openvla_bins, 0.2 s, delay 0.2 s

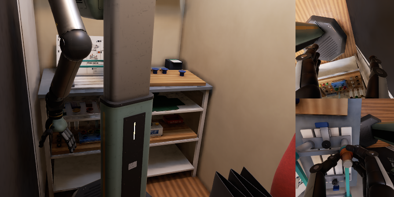R -213 -227 1535, -5 95 30, 33 30 -89, 28, tips 0 -19 144, 23 12 144, 0 27 147, -23 11 144. L -419 219 1134, -8 94 34, -100 -9 2, 126, tips 0 76 145, 23 -74 147, 0 -74 147, -23 -74 147. Base. Camera 1301, 6 -93 -35

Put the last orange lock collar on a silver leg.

128 127 128 128 128 128 60 128 127 128 128 129 128 128 130 128 128 129 128 128 128 128 128 128 128 255 128 128 128 128 128 128 128 128 128 128 128 128 128 128 128
